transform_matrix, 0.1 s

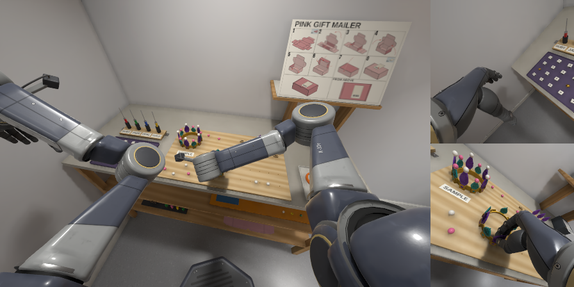R 470 -93 67, 9 1 -100, 86 -50 7, 0, tips 15 38 124, 24 52 125, 6 53 125, -10 43 56, -22 41 51. L 535 404 279, 0 0 -100, -64 -77 0, 96, tips 15 12 123, 21 -106 124, 4 -106 125, -13 -107 122, -28 -104 102. Base. Camera 113 -19 591, 68 -16 -71, -23 -97 0
right matrix: 0.499 0.862 0.087 0.470 0.865 -0.501 0.005 -0.093 0.048 0.073 -0.996 0.067; gripper: 0.000; thumb: 0.015 0.038 0.124; index: 0.024 0.052 0.125; middle: 0.006 0.053 0.125; ring: -0.010 0.043 0.056; little: -0.022 0.041 0.051
left matrix: 0.766 -0.643 -0.004 0.535 -0.643 -0.766 0.004 0.404 -0.006 0.000 -1.000 0.279; gripper: 0.096; thumb: 0.015 0.012 0.123; index: 0.021 -0.106 0.124; middle: 0.004 -0.106 0.125; ring: -0.013 -0.107 0.122; little: -0.028 -0.104 0.102
base: 0.000 0.000 0.000

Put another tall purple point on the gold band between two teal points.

right matrix: 0.499 0.863 0.087 0.470 0.866 -0.501 0.005 -0.093 0.048 0.072 -0.996 0.066; thumb: 0.017 0.052 0.119; index: 0.022 0.044 0.122; middle: 0.006 0.047 0.122; ring: -0.011 0.042 0.056
left matrix: 0.766 -0.643 -0.004 0.535 -0.643 -0.766 0.005 0.404 -0.006 -0.001 -1.000 0.279
